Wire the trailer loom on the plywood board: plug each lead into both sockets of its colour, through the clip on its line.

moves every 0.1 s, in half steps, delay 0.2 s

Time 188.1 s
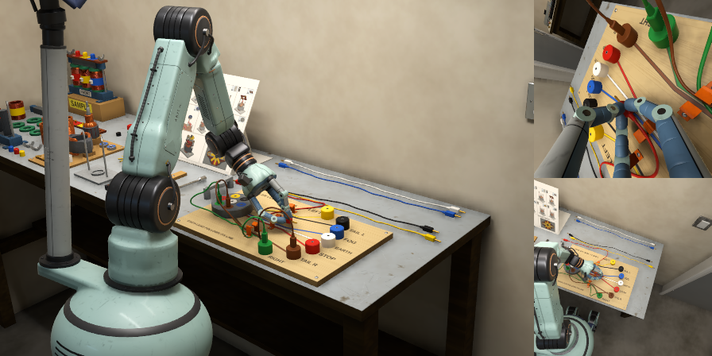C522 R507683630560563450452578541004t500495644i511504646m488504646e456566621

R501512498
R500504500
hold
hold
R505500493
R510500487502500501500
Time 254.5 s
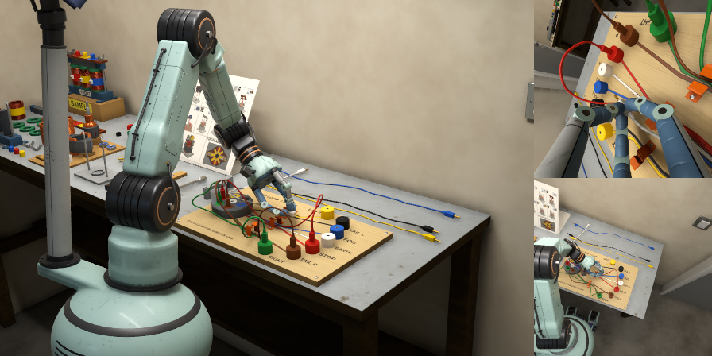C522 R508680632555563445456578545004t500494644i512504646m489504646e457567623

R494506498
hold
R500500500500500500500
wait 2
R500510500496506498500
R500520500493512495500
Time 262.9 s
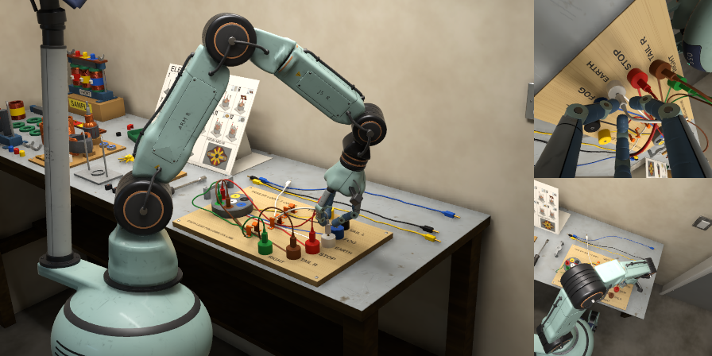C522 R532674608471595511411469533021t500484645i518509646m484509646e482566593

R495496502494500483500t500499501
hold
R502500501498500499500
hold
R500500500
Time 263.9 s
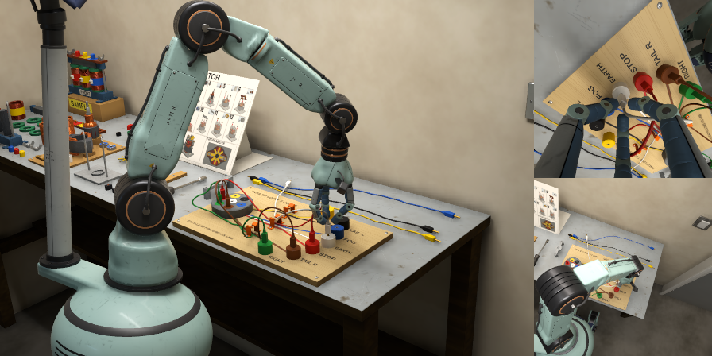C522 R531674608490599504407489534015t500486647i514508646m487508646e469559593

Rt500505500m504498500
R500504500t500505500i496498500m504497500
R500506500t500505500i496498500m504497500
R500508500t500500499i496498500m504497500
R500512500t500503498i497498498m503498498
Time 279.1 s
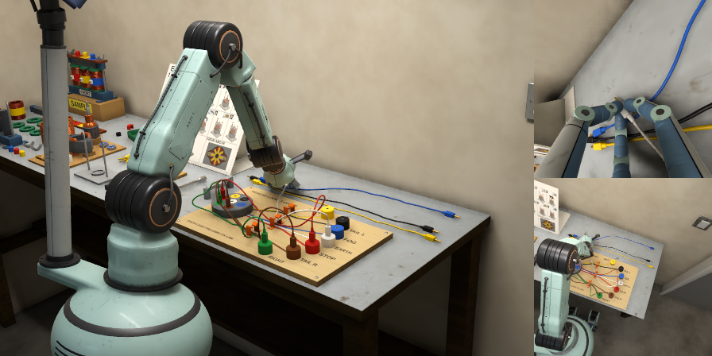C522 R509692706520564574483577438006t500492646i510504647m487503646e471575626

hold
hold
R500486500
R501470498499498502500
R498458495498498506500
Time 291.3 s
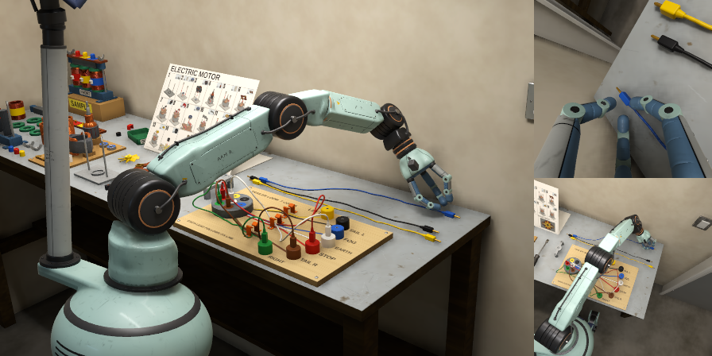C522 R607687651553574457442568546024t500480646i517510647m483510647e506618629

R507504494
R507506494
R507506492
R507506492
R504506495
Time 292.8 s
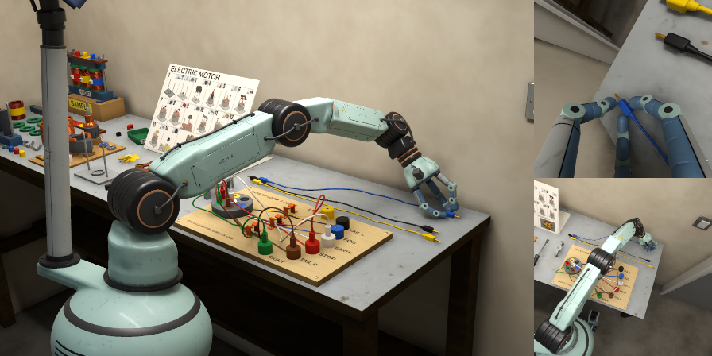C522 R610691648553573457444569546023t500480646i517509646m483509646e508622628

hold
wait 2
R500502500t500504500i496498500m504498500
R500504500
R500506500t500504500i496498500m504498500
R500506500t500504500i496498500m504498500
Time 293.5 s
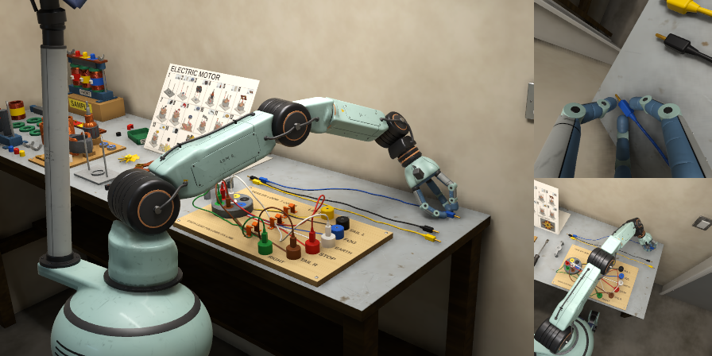C522 R610691648553573457444569546019t500483646i515508646m485508647e508622628

R500506500t500504500i496498500m504498500
R501506498t500504500i498500500m502500500
Rt500504500i500502500m500502500
Rt500504500
Rt500504500
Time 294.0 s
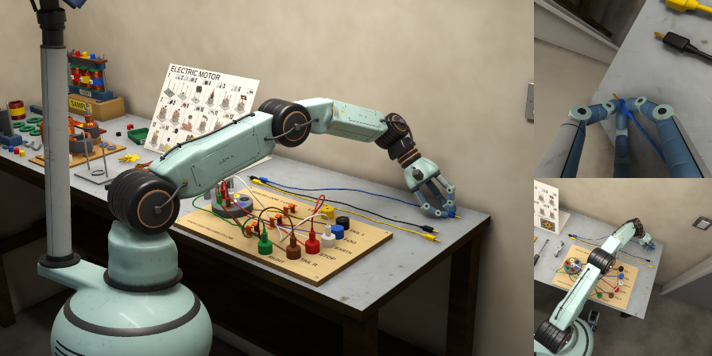C522 R610692648553573457444569546010t500489646i512505646m487505646e508622628

Rt500501500i500502500m501502500
R502506501t500503498i494498498m506499498
Rt500506496i489495495m511495495
Rt500509494i485494492m514494492
Rt500509495i486495493m513495493
hold
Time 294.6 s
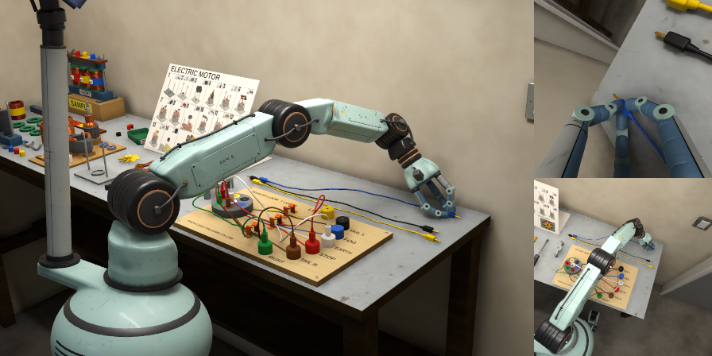C522 R610692648553573457444569546006t500492645i511504645m488504645e508623628

R500504500
R500500500
R497486501t500507497
R497466501
R497436501498498499500t500505498i486495492m513495493
R498410499498496499500
R499386497496492498500i485495492m514496493
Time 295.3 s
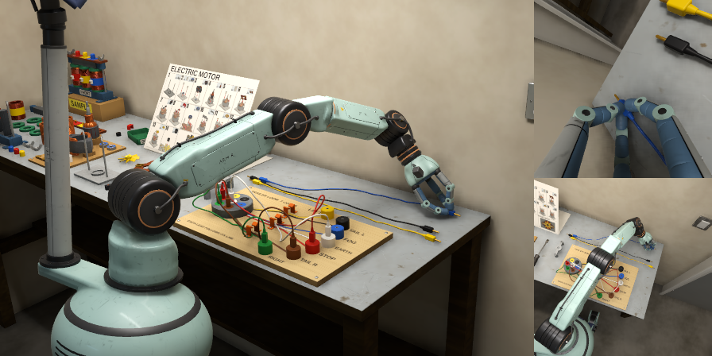C522 R609689648553573457444569546005t500494644i511504646m488504645e507620628

R500368496494490498500
R500360494495490496500
R500360494496490494500
R491368496498492495500
R478374500500494496500
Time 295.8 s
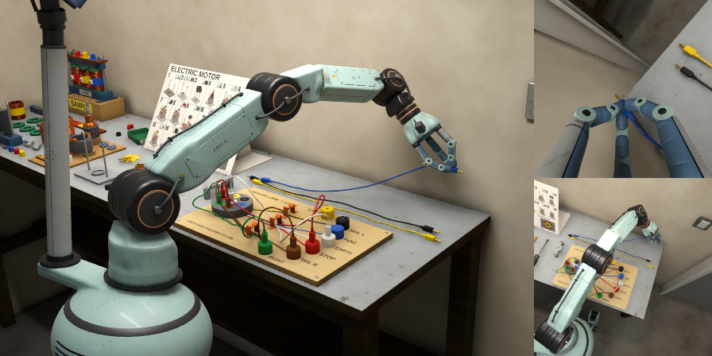C522 R609657648558570458442571539004t500494645i511505646m488505645e502604625

R449396508504498502500
R420418515506504507500
R390440520511512511500
R370458527513516516500t500503498i484496492m515496493
R361464528512516518500
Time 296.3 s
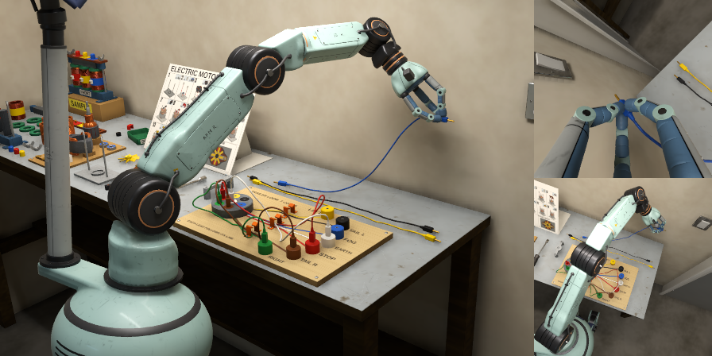C522 R599626649560570462441571538004t500494645i511505646m488505645e492587621

R359466529512514518500i484496491m515496492
R363480529510514517500
R371500532509512515500
R382532536506510511500i485496492
R394564537501510507500
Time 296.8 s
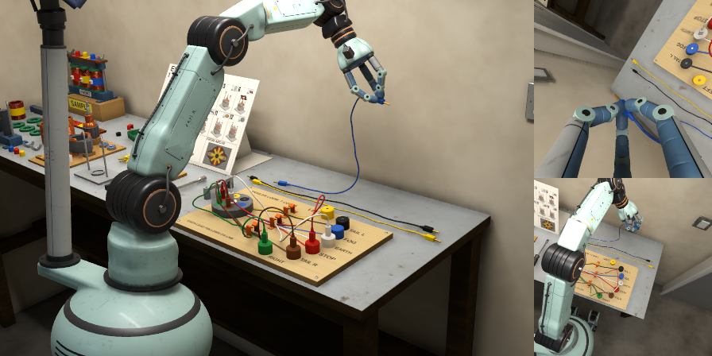C522 R558616657543583464438556555005t500494644i511505646m488505646e469568616

R408592534497508501500i485497492m515497492
R419610525496508498500i484497492
R433614505495506496500t500503499
R445612482494504493500
R451598461494502493500t500502499
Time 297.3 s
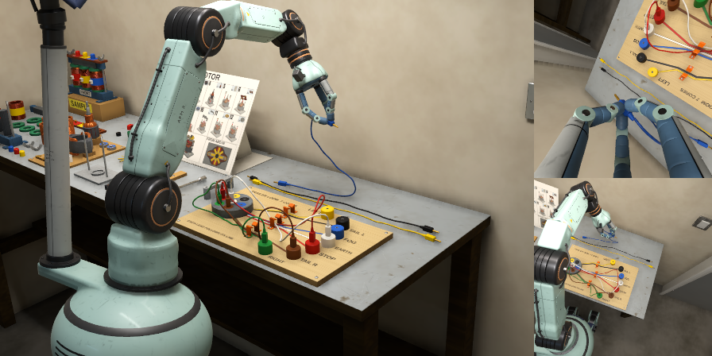C522 R533635664539583461441556559005t500494644i511505646m488505646e462566617

R453586446492502493500
R448572438490500492500i484496491
R443562434490498492500
R443556434492496493500m516497492
R445554434491494494500
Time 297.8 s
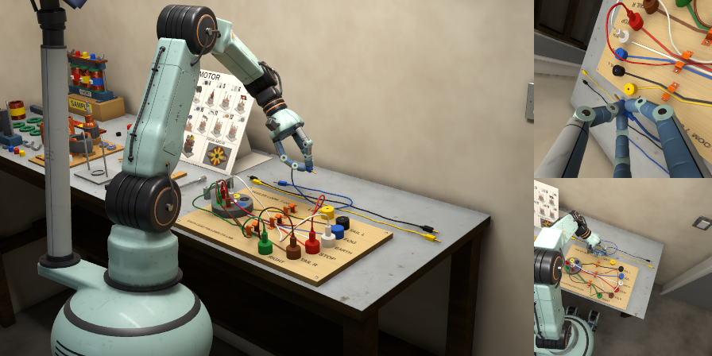C522 R519661653545576454447565555005t500494644i511505646m488505646e458564617

R458550440493494495500
R472548447495494496500m515497492
R484542459494494498500t500501499
R494538467496496498500
R498528478498498499500t500501500i483497491
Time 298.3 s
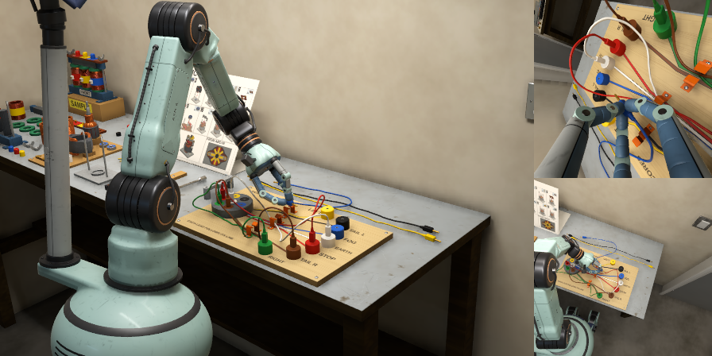C522 R507675635553570452449572548005t500494644i511505646m488505646e454563616

R500516485
R499508493m516497492
hold
hold
hold
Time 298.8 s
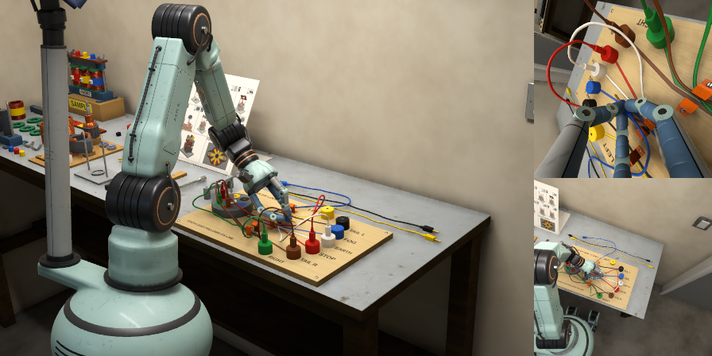C522 R506681630555568451449573545005t500494645i511505646m488505646e456564618

R501512498493494491500
R502524496485488483500
R501528498490492487500
R500522500
R500512500500500500500
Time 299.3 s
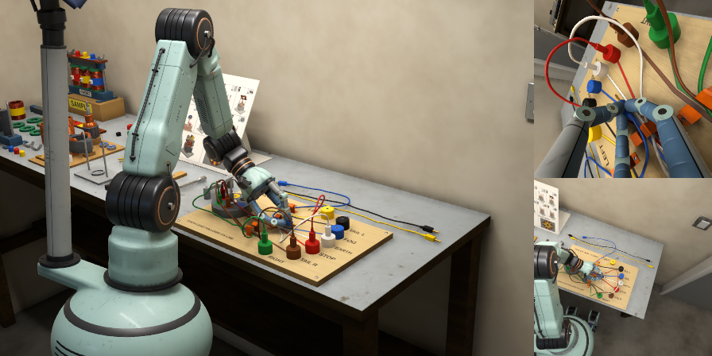C522 R506685629563560450453580538005t500494645i511505646m488505646e457569625

R500504500
hold
hold
R507502494
R513502490500498500500
R521500491501496503500
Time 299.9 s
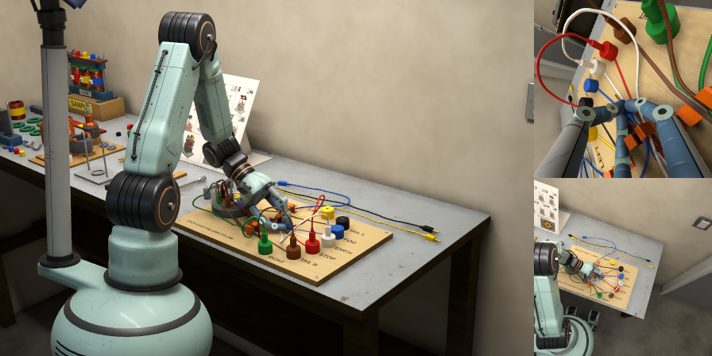C522 R507687629563560450453580538005t500494645i511505646m488505646e457570626

R526498493501494503500
R525496502501492503500
R520490508502494501500t500507496i487493493m513494493
R516478513504496502500
R515466517503498503500
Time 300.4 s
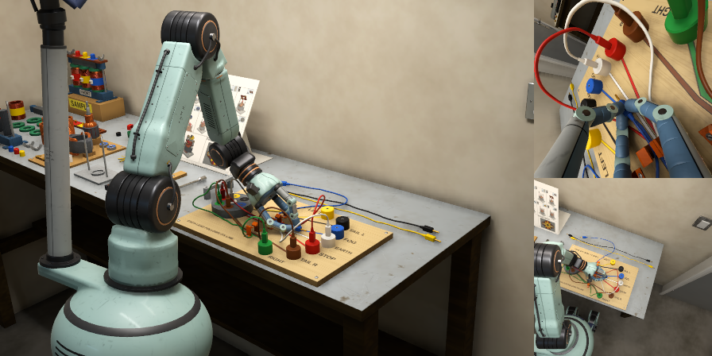C522 R512687628563562453450579536005t500494645i511505646m488505646e459569624

R513454516503502503500
R509444515504504506500
R507438516504506506500
R505436515506506507500
R510436513506504507500
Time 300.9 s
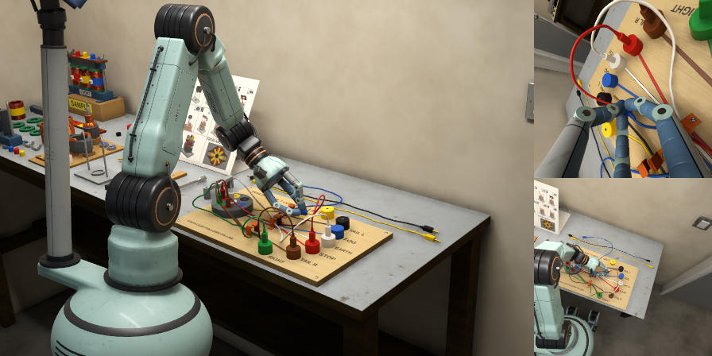C522 R516677632561565455447576538004t500495644i512504646m489505646e457563616

R516434509505506509500
R523430503507506509500
R526432500508504507500
R520448498505502504500
R513466499503500503500
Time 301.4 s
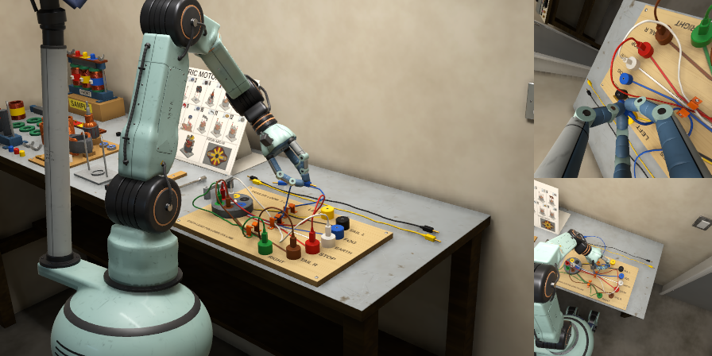C522 R519659635553573456444569546004t500495644i512504646m489505646e452557604

R509484499
R503496499
hold
hold
R530490484503492503500
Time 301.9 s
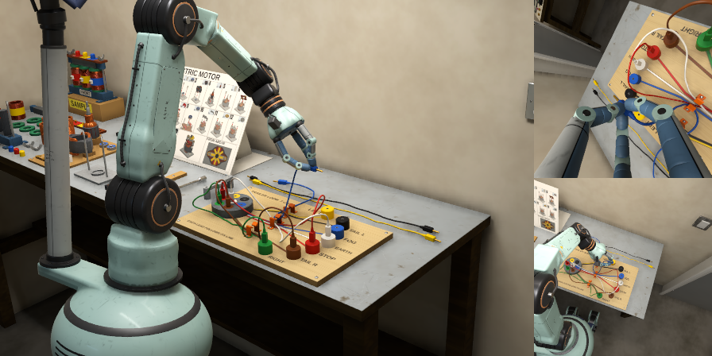C522 R522651635551575458442566548004t500495644i512504646m489505646e451555600

R564480465505484509500
R584474452505478509500
R593472447504472506500
R591474446502468505500
R579482448498472510500
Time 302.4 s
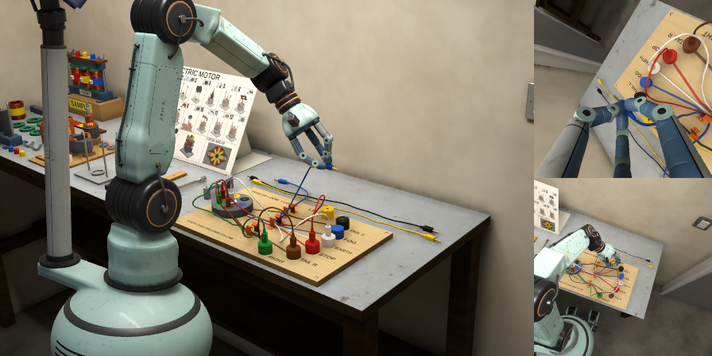C522 R534647629551579466434561543004t500495644i512504646m489505646e450554595

R549504453498482527500
R517530459500492548500
R491552464512500567500
R475566466528504585500
R472568480546502594500
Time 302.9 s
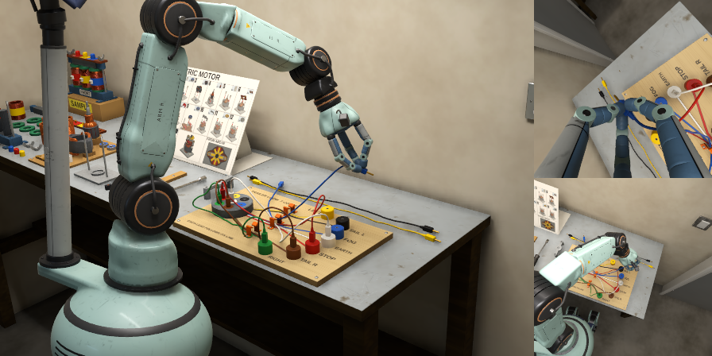C522 R550647616537590477415543529004t500495644i512504646m489505646e456555594

R471568497559502595500
R479564515558502586500
R485558526551500572500
R488552523532498548500
R493544512515498526500
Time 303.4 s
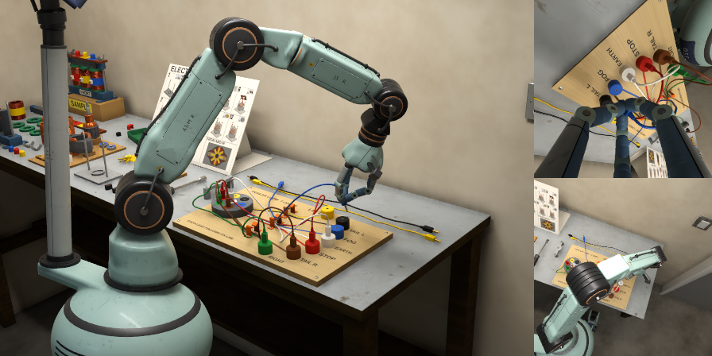C522 R541666615452585520419448527004t500495644i512504646m489505646e496576593

R496530505
R497520501503500503500
R497510501
R500504500
hold
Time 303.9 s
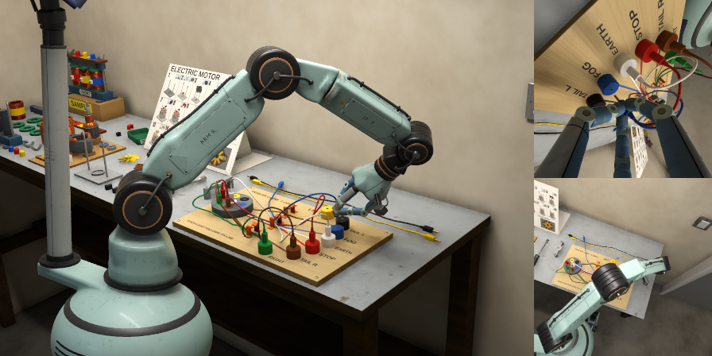C522 R539674618438573529429432518004t500495644i512504646m489505646e503584593

hold
R500500500498500499500
R499504502489500500500
R501506503480500501500
R501508503484500502500
R502510501
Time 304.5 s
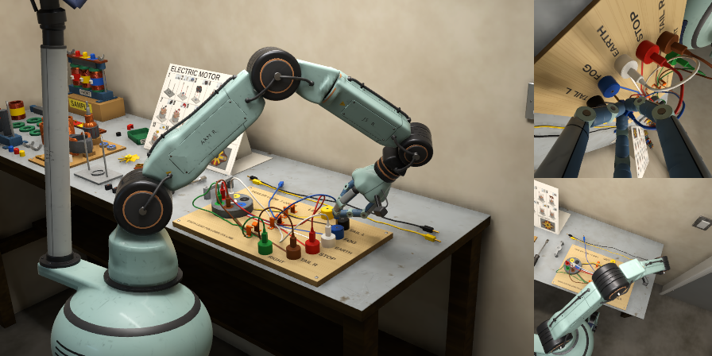C522 R539675617438574526429433521004t500495644i512504646m489505646e503584593

R500512500
R498512499
R498512499
R500512500
R500514500
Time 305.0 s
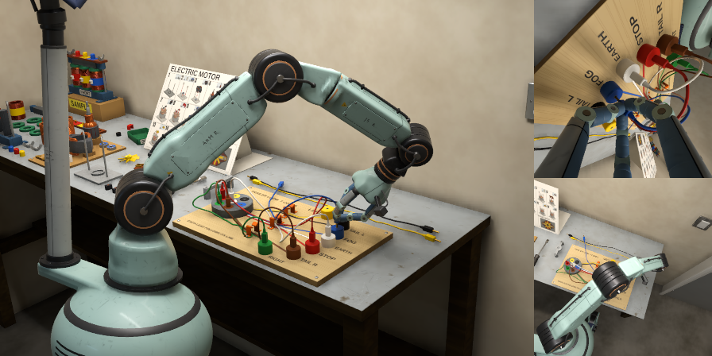C522 R539677618437575521430434525004t500495644i511504646m489505646e504586595

R500514500
R500510500
hold
Rt500504498i486494492m513493493
hold
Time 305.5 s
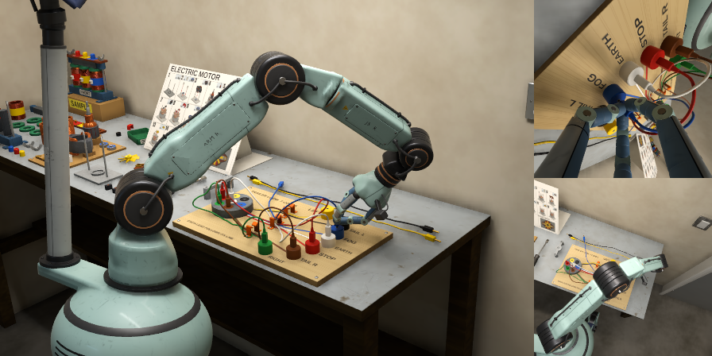C522 R539680618437575521430433525003t500496643i511505646m489506646e505587595

Rt500503499i487495493m511494494
R498502499501500498500t500501500i495498498m505497498
R498496499500500496500t500499500i501500500m499500500
R497490501496500488500t500497500i502501500m498502500
R495484502492500477500t500495500i504502500m496503500
R492480503488500467500t500489501i505505500m495504500
R490478504484500459500t500490502m495504500
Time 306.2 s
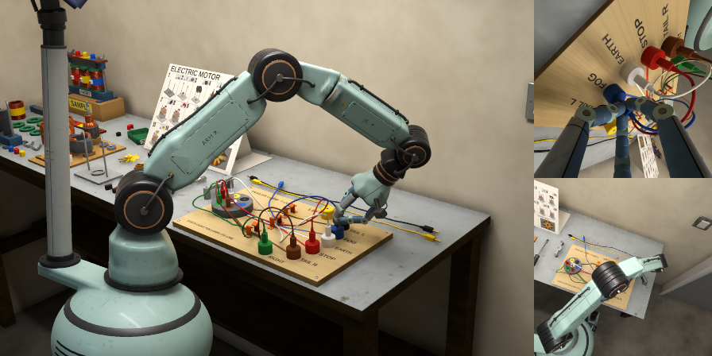C522 R539679617440578521427437526007t500495644i513505646m487506646e503584595

R490480504484500455500t500492502i502503500m499501500
R490482504485498453500t500496501i500501500
R490488504486498460500t500497501m501500501
R491492505488500467500
R495496502492500477500
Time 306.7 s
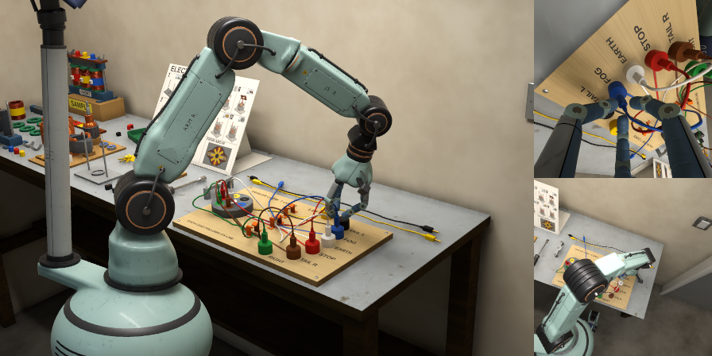C522 R538674618474596509409473532022t500483646i517509646m483510646e482567597

R497498501
hold
hold
R500504500t500503500i497499500m504498500
R500506500501502503500t500505500i496498500m505497499
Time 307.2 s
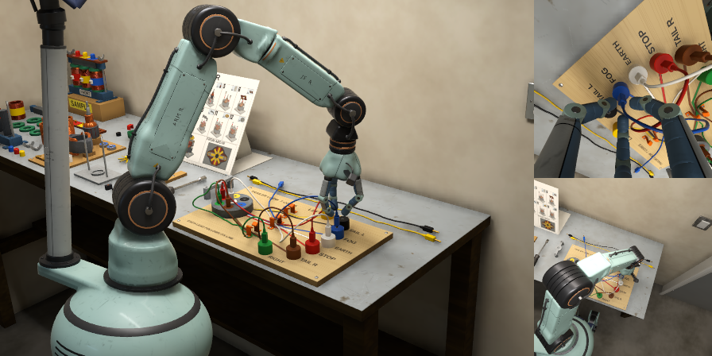C522 R537673618491600503406490533023t500481646i517509646m483510647e473562597

hold
R501502498t500505500i496498500m505497500
R500502500t500505500i496498500
R500504500t500505500i496498500m504498500
R500506500t500505500i496497500m505497500
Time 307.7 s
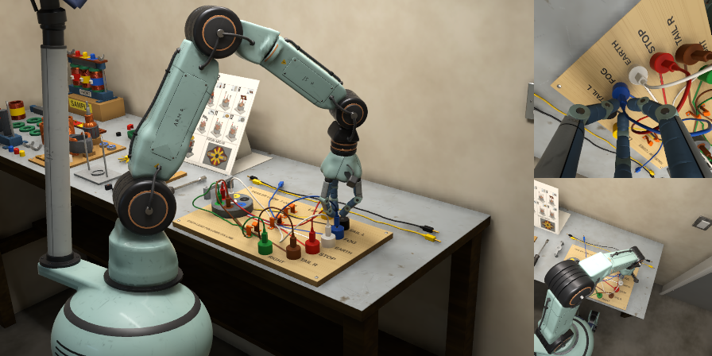C522 R537674618490599504406489534013t500486646i513508646m488507646e474563597

R500508500t500503500i496497500m505497500
R500510500t500501500i499500500m501499500
R500516500t500504498i494496497m505497496
R500520500t500505497i493495495m507496495
R500520500i493495496
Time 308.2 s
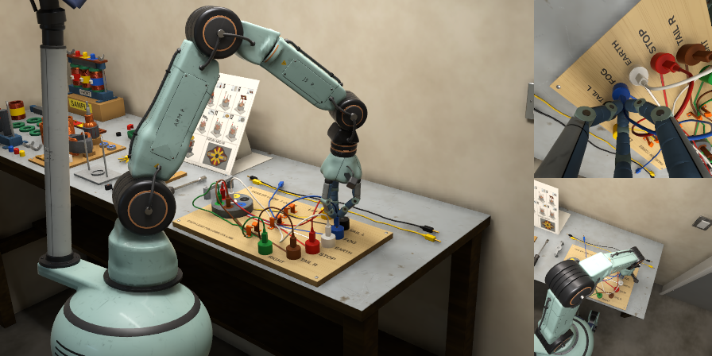C522 R537675618490599504406489534004t500491647i510506647m492505648e475563597

R500518500t500505497i493495496
Rt500506497i492495496m509495495
Rt500507496i490494495m510494494
hold
Rt500508496i489493494m511494493
R500504500t500503498i493496496m507496496
R500496500t500494500i502501499m498501499
R500486500t500489501i508504501m492505500
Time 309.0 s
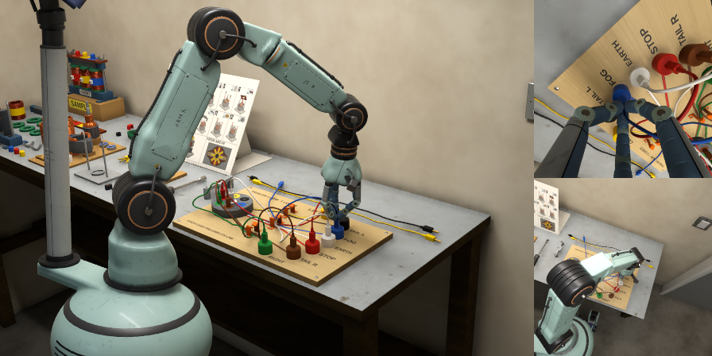C522 R537677618490599504406489534003t500492646i509506646m492505646e476563597

R500474500t500488501i509505501m490506501
R503456499t500492501
R505440498t500497500i503502500m496503500
R504424502496504500500m499501500
R500418506492510499500
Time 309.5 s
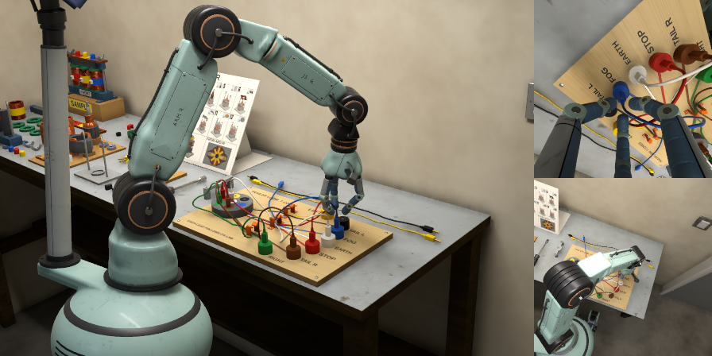C522 R537671618490599504406489534023t500480647i517509647m484509647e473562596

R490426515483520493500
R479444526475530488500
R467462534469542481500
R459478537467548474500
R454486540469550466500
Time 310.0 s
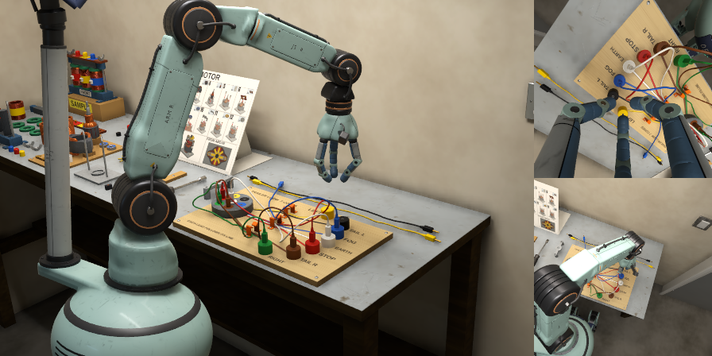C522 R535650622496599489414502551024t500480646i517510646m482510647e461557596

R449492540471550460500
R444510538469550464500
R436530536466554471500
R430554534453556477500
R425572530444554479500
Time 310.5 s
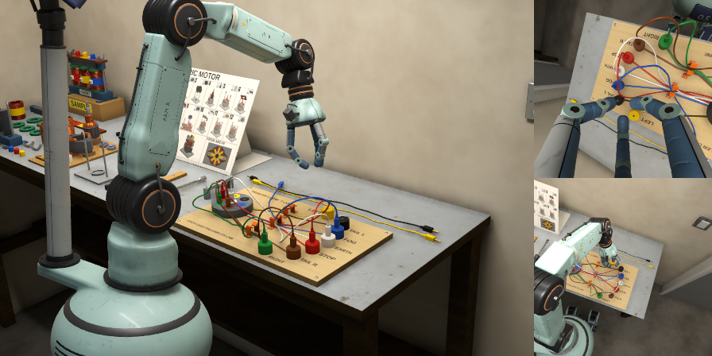C522 R522648630515591460449541575024t500480646i517510646m482510647e456557600

R435578521446544480500
R449574508454534481500
R465566495466524488500
R483554489480516496500
R492538488492512499500
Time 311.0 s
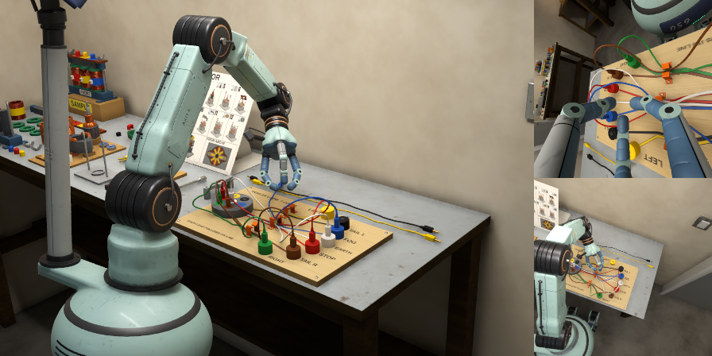C522 R503667635505556417495583556024t500480646i517510646m482510647e468577630

R497524492496508500500
R498512495
hold
R500500500
hold
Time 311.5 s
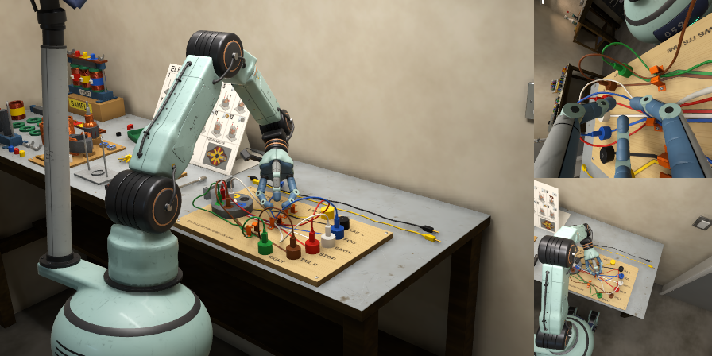C522 R502674633499549413500587549024t500480646i517510646m482510647e471582634

Rt500495499i497498500m503498500
hold
Rt500495500
Rt500493500i497498500m503498500
Rt500492501i497498500m503498500
Rt500492500i497498500m503498500
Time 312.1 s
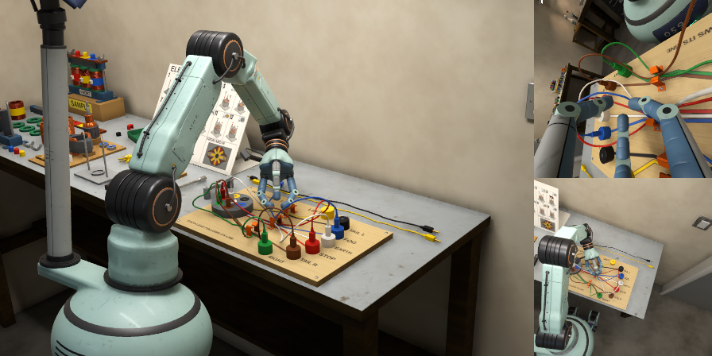C522 R502674633499550413500587550024t500475646i515508646m485509647e471582634

Ri497498500m503498500
Rt500498500i497498500m503498500
Ri497498500m503498500
Ri497498500m503498500
Ri497498500m503498500
